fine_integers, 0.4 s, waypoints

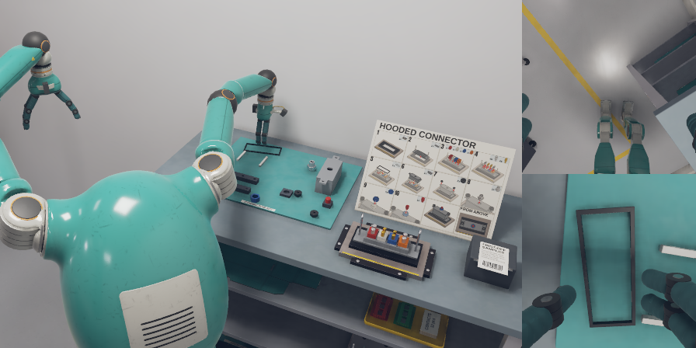R 520 -626 63, 0 0 -100, -78 62 0, 54, tips 0 -36 145, 12 35 147, -12 35 147. L 552 98 273, 0 0 -100, 0 -100 0, 126, tips 0 75 145, 12 -74 147, -12 -74 147. Base. Camera -999 208 1031, 73 -40 -55, -46 -89 4
52027,-62624,6287,-13629,28270,-36,5417,0,-3641,14544,1152,3500,14673,-1151,3472,14654,55214,9823,27343,31413,-17,21,12610,0,7514,14544,1152,-7406,14655,-1151,-7406,14654,0,0,0

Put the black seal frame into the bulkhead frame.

52115,-62633,2779,-13614,28278,-42,5458,0,-3690,14511,1152,3515,14668,-1151,3483,14647,55230,9814,27350,31413,-18,19,12610,0,7514,14544,1151,-7406,14654,-1151,-7406,14654,2,0,0
